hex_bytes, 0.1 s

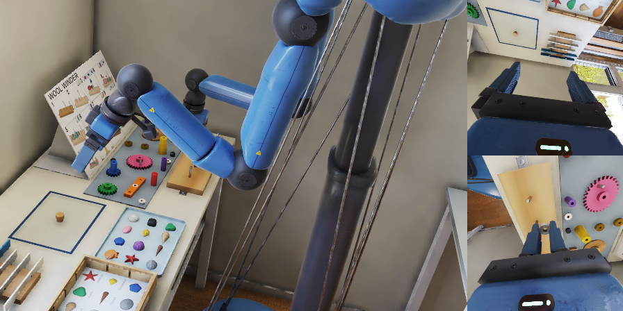R -6 952 1687, -1 100 1, -98 -1 20, 21. L -223 715 1154, -42 90 9, -20 0 -98, 94. Base. Camera 1071, 8 50 86, 99 -15 0

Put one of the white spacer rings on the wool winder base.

89E79D873800800800FFF800800800800800800000800800800
